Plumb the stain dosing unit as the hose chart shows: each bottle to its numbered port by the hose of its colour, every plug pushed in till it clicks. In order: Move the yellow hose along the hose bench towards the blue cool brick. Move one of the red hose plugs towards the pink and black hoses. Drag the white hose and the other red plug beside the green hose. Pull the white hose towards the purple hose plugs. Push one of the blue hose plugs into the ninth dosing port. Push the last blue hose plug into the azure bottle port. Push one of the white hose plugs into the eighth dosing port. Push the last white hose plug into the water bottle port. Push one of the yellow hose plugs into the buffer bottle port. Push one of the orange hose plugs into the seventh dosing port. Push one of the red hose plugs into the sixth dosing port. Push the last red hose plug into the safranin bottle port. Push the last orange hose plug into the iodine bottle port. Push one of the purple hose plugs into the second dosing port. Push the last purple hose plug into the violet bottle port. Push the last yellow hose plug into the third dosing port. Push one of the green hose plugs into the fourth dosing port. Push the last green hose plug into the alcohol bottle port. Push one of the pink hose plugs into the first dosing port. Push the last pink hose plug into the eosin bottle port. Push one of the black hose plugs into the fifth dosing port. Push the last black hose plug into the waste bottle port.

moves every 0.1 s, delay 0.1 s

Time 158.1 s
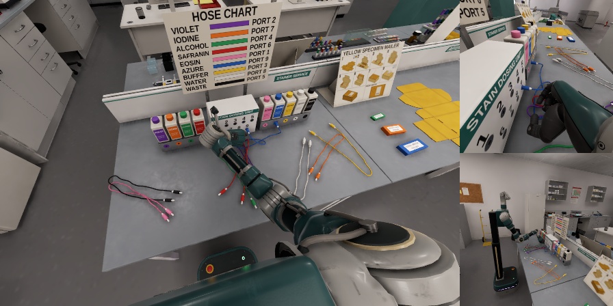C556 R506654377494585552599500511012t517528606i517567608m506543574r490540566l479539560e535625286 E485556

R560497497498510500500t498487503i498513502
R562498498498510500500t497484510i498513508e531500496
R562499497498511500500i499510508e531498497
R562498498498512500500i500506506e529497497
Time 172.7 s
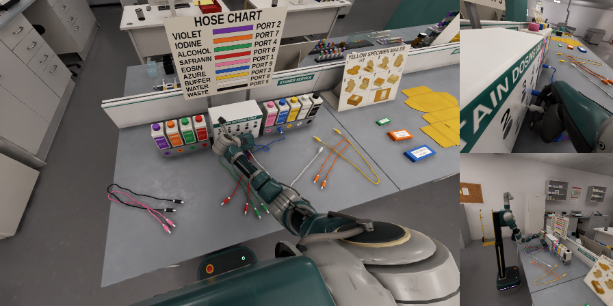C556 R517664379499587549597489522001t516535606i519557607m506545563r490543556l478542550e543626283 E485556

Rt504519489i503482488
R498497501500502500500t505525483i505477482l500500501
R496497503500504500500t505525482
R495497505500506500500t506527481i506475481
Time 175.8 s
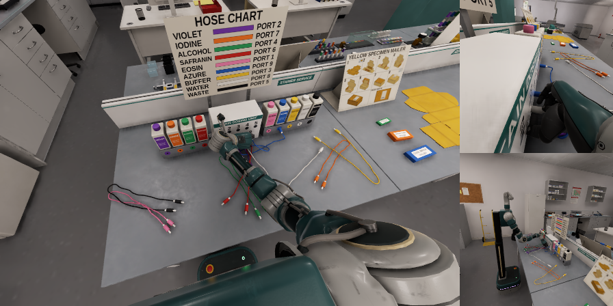C556 R517663381503585553599490510014t518526607i517567607m506543574r490539566l478540557e539625286 E485556

R536479488499509501500r500500499l500500501
R551484487499513502500l500500501
R558490486499516502500r500500499e526500494
R561494486499518502500e525499495
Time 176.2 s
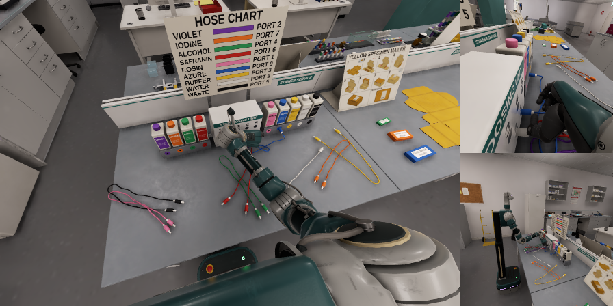C556 R529655377507585552600492499013t517527607i518567607m506543574r490540567l478540558e545626283 E485556

R561497486498519502500l501499501e523499496
R560498486498519503500e520499495
R560499486499519503500e519497496
R561499486499519503500e519496496
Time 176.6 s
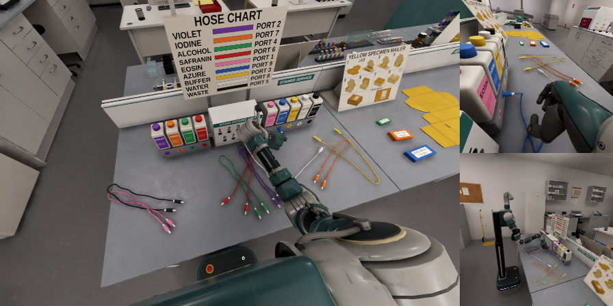C556 R554653371517587547596495474012t517528607i518567607m506543574r490540566l479539559e555626280 E485556

R561500486499519502500e519496498
R561500486499519502500e519495499
R561501486500518503500
R560504486500517503500
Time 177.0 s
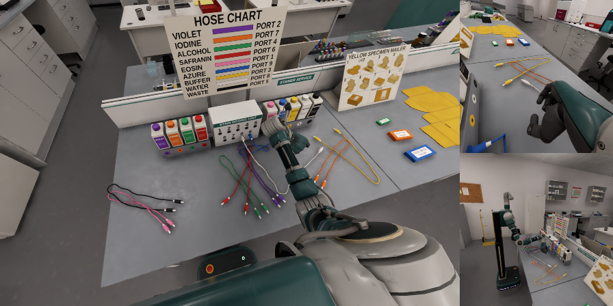C556 R580653365525588540586499449012t517528607i518567607m506543574r490540566l479539560e563624279 E485556

R556509486500515502500
R544514489500512501500
R530517492500508501500
R514511496
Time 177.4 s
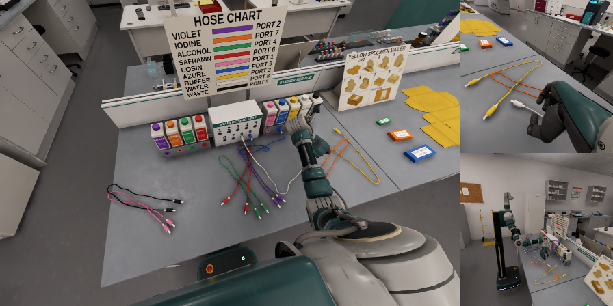C556 R602657360530589535574502432012t517528607i518567607m506543574r490540566l479539560e568622278 E485556

hold
R499499499
hold
hold
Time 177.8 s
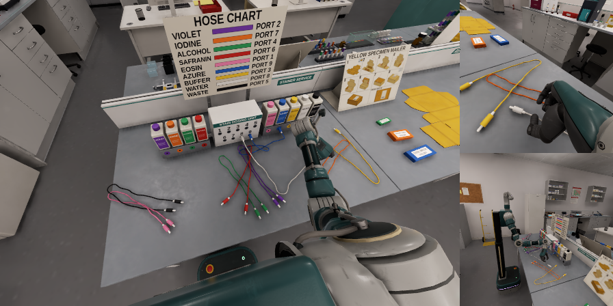C556 R606660359530589534571502430012t517528607i518567607m506543574r490540566l479539560e569622278 E485556

hold
Re490503502
Re480506502
Re478507503
hold
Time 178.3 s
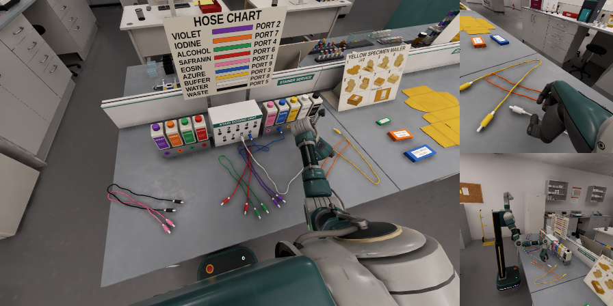C556 R606660360530589534572502430012t517528607i518567607m506543574r490540566l479539560e564623279 E485556

hold
hold
hold
hold
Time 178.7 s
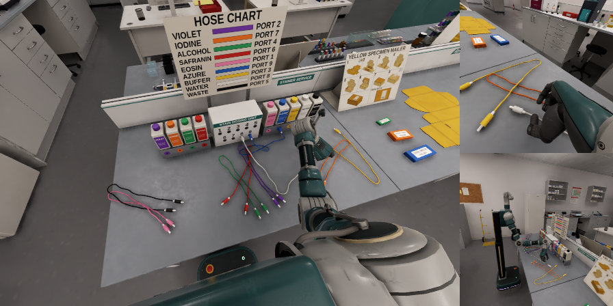C556 R606660359530589534572502430012t517528607i518567607m506543574r490540566l479539560e562624279 E485556

R508506507
R516513515500500499500
R519517518
R515516514
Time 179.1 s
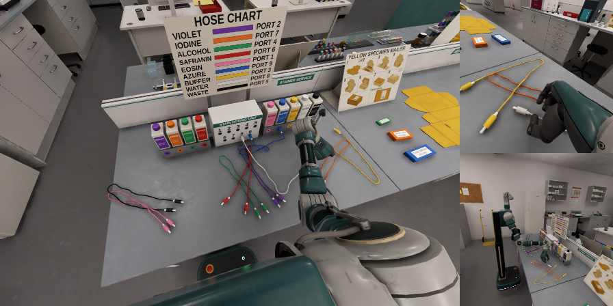C556 R609663363531589534572502430012t517528607i518567607m506543574r490540566l479539560e562622282 E485556

R509515508
R504514503
R501512500
R499511499
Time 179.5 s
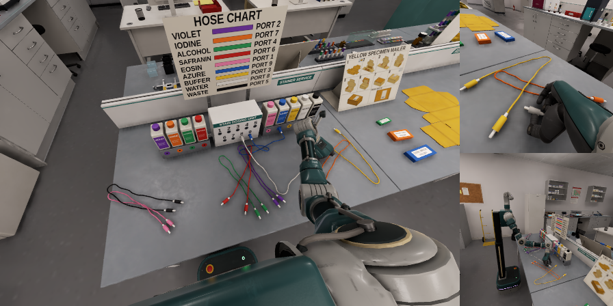C556 R614670367531589533571501430012t517528607i518567607m506543574r490540566l479539560e562619287 E485556

hold
R499503498
hold
R499502498
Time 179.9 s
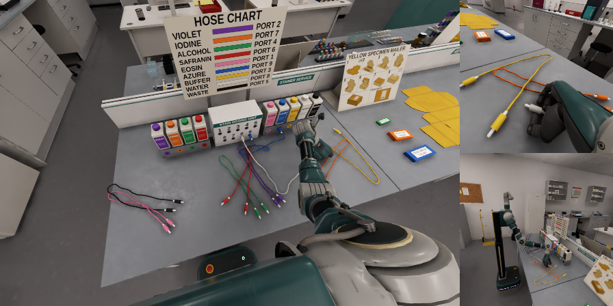C556 R614672367531589534572502430012t518528606i518566607m506543574r490540566l479539560e562619288 E485556

Ri499499501
hold
Ri499499502
hold
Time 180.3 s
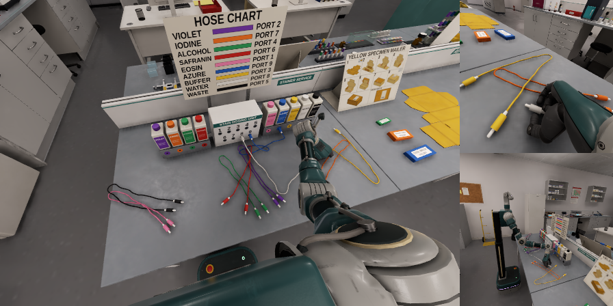C556 R614672367531589534572501430012t518528606i517566607m506543574r490540566l479539560e562619288 E485556

hold
Ri499501501
hold
Rt499501500
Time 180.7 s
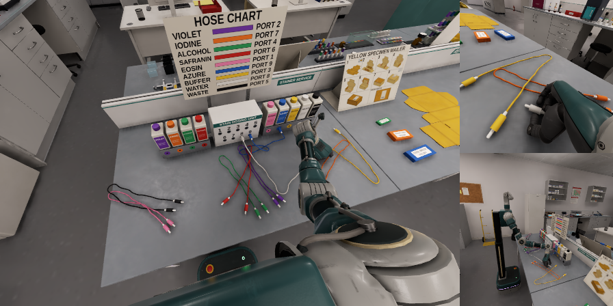C556 R614672367531589534572501430012t517528606i517565608m506543574r490540566l479539560e562619288 E485556

hold
hold
Ri499501501
Rt500503500i500498501
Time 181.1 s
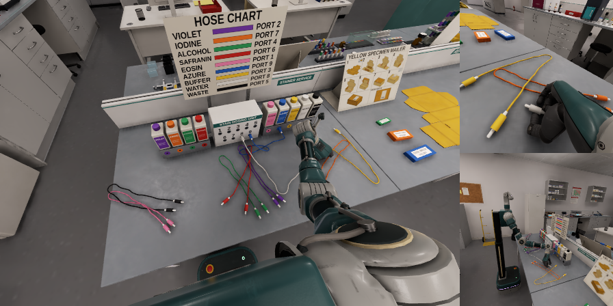C556 R614672367531589534572501430011t517528606i517566608m506543574r490540566l479539560e562619288 E485556

Rt500505500i500495500
hold
Ri500495500
Ri501496500
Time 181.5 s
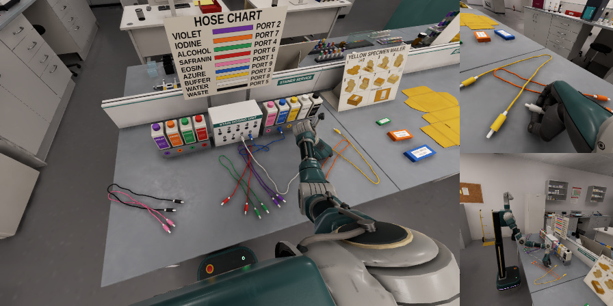C556 R614672367531589534572501430006t518532606i518562607m506543574r490540566l479539560e562619288 E485556

Rt500501500i501496500
Rt500498500i500500501
Rt500505498i500494498m500500498r500500498l500500499
Rt501512494i502489494m500500497r500500497l500500497
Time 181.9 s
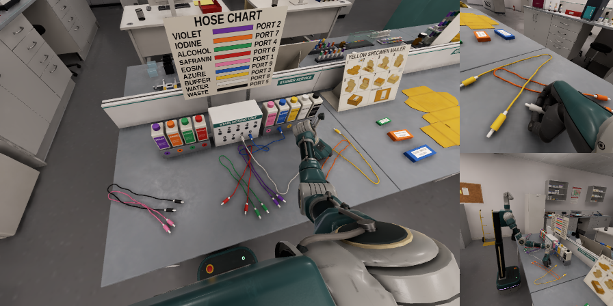C556 R614672367531589534571501430003t518533606i519559607m506543574r490540566l479539560e562619288 E485556

Rt502517491i503485491m500500497r500500497l501500497
Rm500500497r500500497
R499497499i502485492m500500497r500500497l501501497
R499491499m500500497r500500497
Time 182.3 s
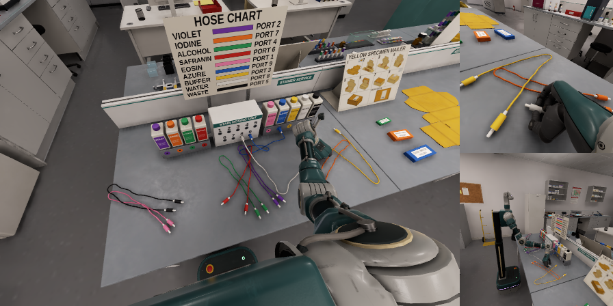C556 R614673367531589534572501430001t518535605i519558606m506543571r490540563l479539557e562619288 E485556

R499482499t501513494i502487493m500500497r500500497l500500498
R499476498t501509496i501491495m500500497r500500497l500500498
R499472498t500506497i500493496m500500497l500500498
R500472498t501506497m500500497r500501498l500501498
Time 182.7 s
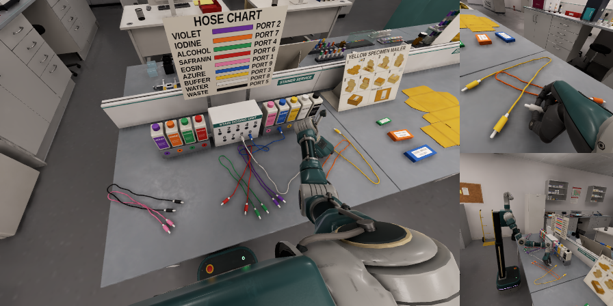C556 R614667367531589534572502430001t518535606i520558607m506544567r491540559l479540554e563619287 E485556

R500480499m500500497
Ri501493497m500501498r499501499l500501499
hold
hold
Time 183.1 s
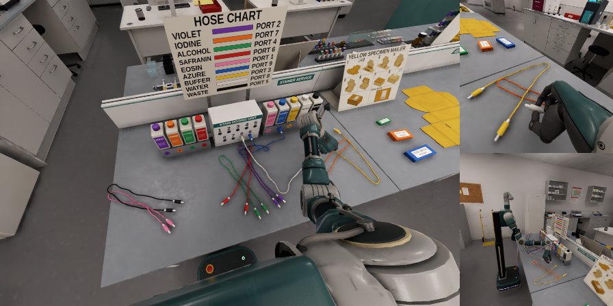C556 R614659367531589534572502430001t518534606i518558607m506544563r490541557l479541552e563619287 E485556

Rr500501499l500501499
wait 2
Rr500502499
R496499502500495500500
R491499509500485499500
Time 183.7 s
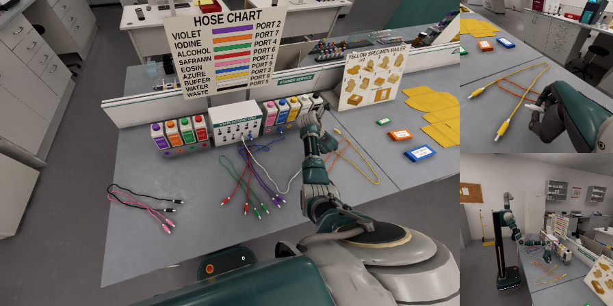C556 R614659367531589534572502430002t518534606i518558608m506545563r490543556l478542551e563619287 E485556

R487499515500475499500
R486498517501471499500
R486498517501469500500t501507496i502492495
R486499517501469500500t501509495i502491494e518501482
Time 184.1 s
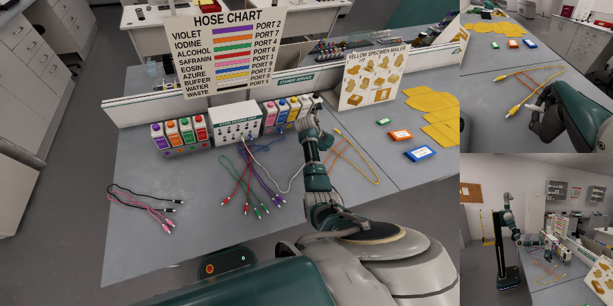C556 R609659374519589542591501458002t518534606i518558608m506545563r490543556l478542550e566621282 E485556

R486499517501469499500t500507497i501492496e520498484
R487498517501469499500t500509496i501491495e521496487
R486499518501469499500t501511495i502490494
R486502520501471500500t502512494i503488493
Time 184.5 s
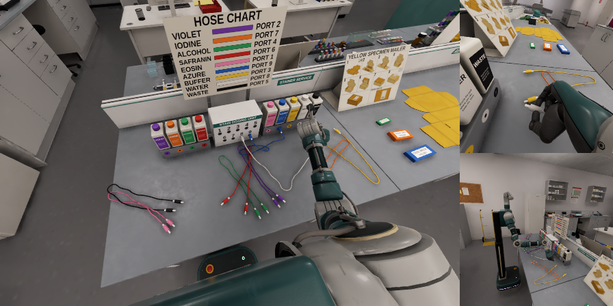C556 R603659382500588547600500500001t517535606i518558607m506545563r490543556l478542550e573621275 E485556

R486507522501479500500t502514493i503487492
R490513522501489500500t502515492i502485491
R493513517t502515491
R496508507t503517491i503484491
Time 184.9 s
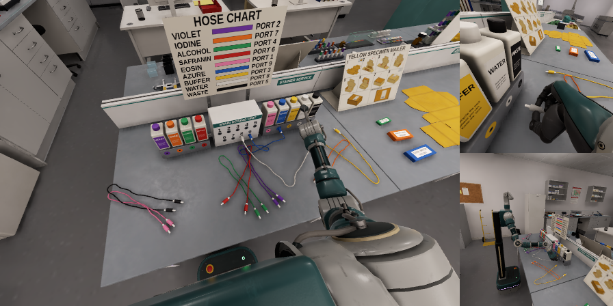C556 R597663391488588546597500525001t517535606i519557607m506545563r490543556l478542550e575619277 E485556

hold
Rt502513493i502488493m500501499
Rt501508496i501492496
hold
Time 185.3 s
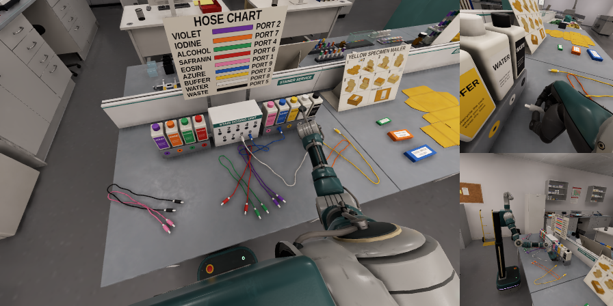C556 R597664392488588546597500525001t517535606i518557608m506545562r490543556l478542550e574619279 E485556

hold
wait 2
R499499499500499500500
R499499500
R499498504500501500500
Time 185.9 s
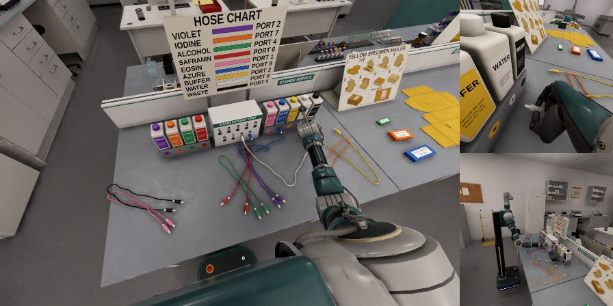C556 R597664392488588546597500526002t517534606i518557608m506545562r490543556l478542550e574619279 E485556

R497497510500502500500
R496497512500502500500
R495497511501502500500
R496498508
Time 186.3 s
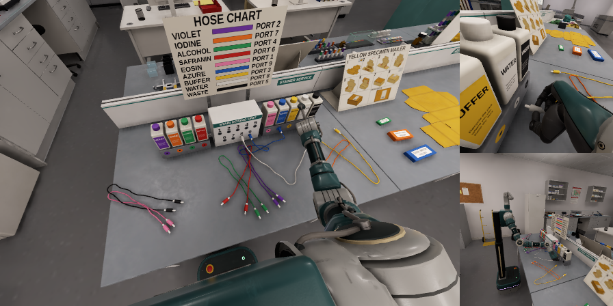C556 R596664395489588546597500524002t517534606i518557608m506545562r490543556l478542550e572618283 E485556

R497499506500501500500
R498499506
R498499505
R498498505
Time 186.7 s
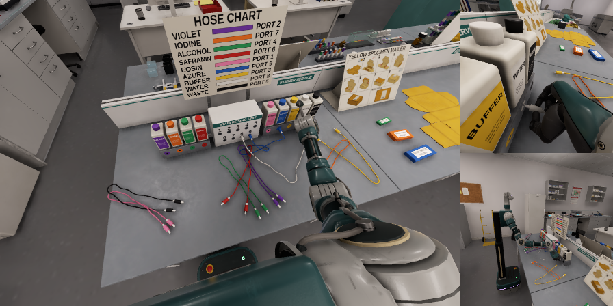C556 R596664399489588547597500522002t517534606i518557608m506545562r490543556l478542550e570617287 E485556

R498498503
R498498502t502509496
Rt502510495i502490494m500500501
Rt503512494i503488493
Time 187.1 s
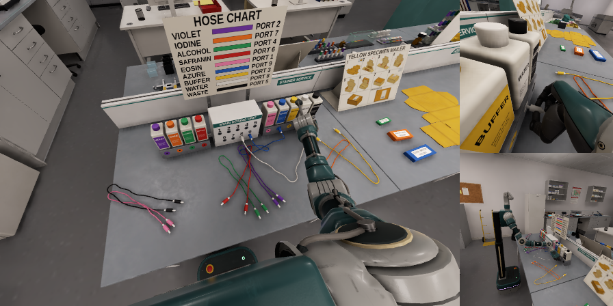C556 R595664400489588546597500522002t516535606i518557608m506545562r490543556l478542550e569616289 E485556

Rt503514493i503487492
Rt503515492i501485491
Rt503517491i499484489
hold
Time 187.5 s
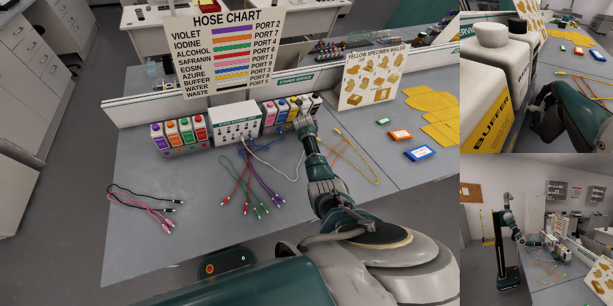C556 R595664401489588547598500522001t516535606i519557608m506546563r490543556l478542550e568616289 E485556

Rt504517491
Rt505519488i503481487
R497497501501502500500t506525482i505476481
R496496503501504500500t506526481i505475480
R495496505500505500500t507527481
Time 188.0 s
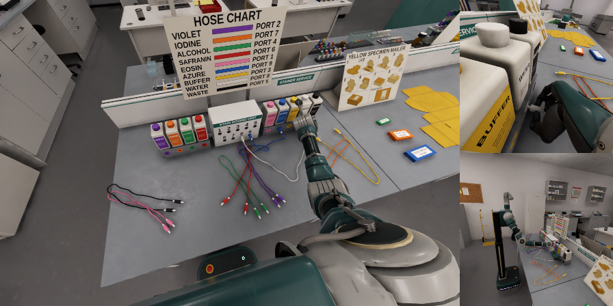C556 R595664401490588547598500521001t516535606i519557608m506546563r490543556l478542550e568616289 E485556

R494496507500506500500
R494496508500505500500
R494496509501504500500
R494495509501503500500
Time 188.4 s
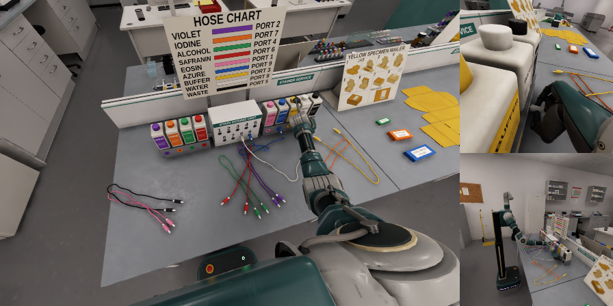C556 R594664402494588547599500514001t515536606i519558608m506546563r490543556l478542550e565615293 E485556

R494496509501502500500
R495497509501501500500
R496497508
R497496507
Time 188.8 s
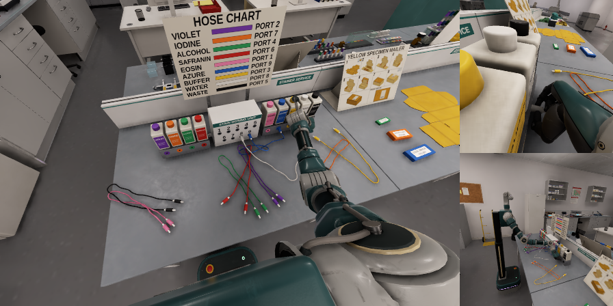C556 R594664404495588547600500510001t514536605i519558608m506546563r490543556l478542550e563614295 E485556

R498496507
R499496506
R499496505
R499496503504499501500
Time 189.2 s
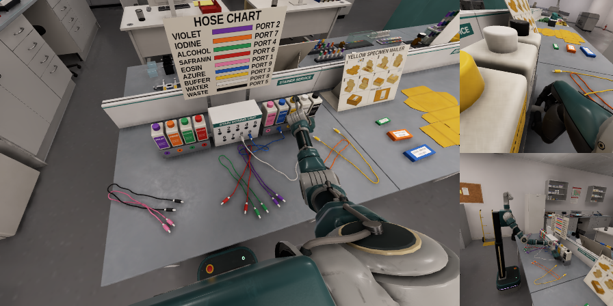C556 R594664404495588547600500510001t514536605i519558608m506546563r490543556l478542550e563613296 E485556

R499497501506499502500
R499497501505499501500
hold
R498496502
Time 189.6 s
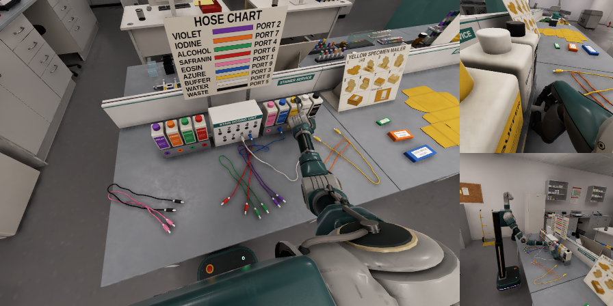C556 R594664403494586551599501511001t514536606i519558608m506546563r490543556l478542550e564615292 E485556

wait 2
R498497501t504515492i503485491
Rt500501500i500499500
R499498500t500499500i500501500
Rt500498500i500502500
R499500499t501498500i500502500
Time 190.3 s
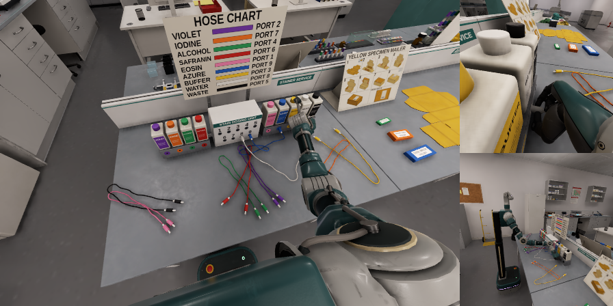C556 R594663403494585552599501511002t513535606i518559609m506546563r490543556l478542550e565615292 E485556

R499498498t501497500i500502500
R500491495t502492500i499507499m500499504r500498504l500499503
R504483491500498500500t502495500m500498507e513500491
R516483482499492500500t503497500i500504499m500498507r500498507l501498506
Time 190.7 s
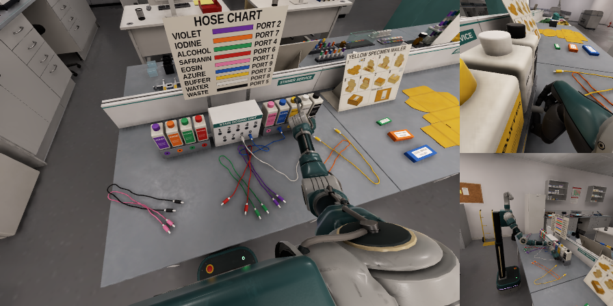C556 R594662403494585552599501511008t514531606i518563608m506545564r490543556l478542551e565616291 E485556

R529487473498485500500m500500506r500500504l500499503
R540494466497478500500i500499500m500500504r500500504
R544497463497473500500m500500503l500500502
R545498462497472499500r500500502
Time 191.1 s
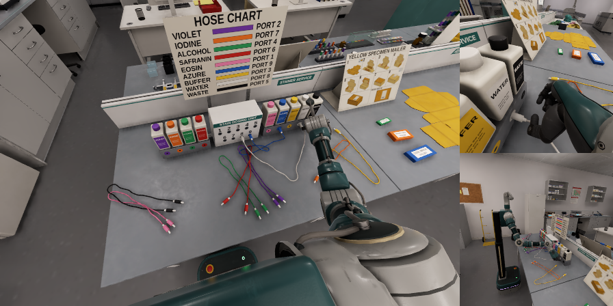C556 R604658393484587547596501529012t517528606i518566608m506544572r490541563l478540556e579616279 E485556

R543499464497473499500r500500502
R534504472498480499500l500500502
R524508480499487499500r500499501
R511508489
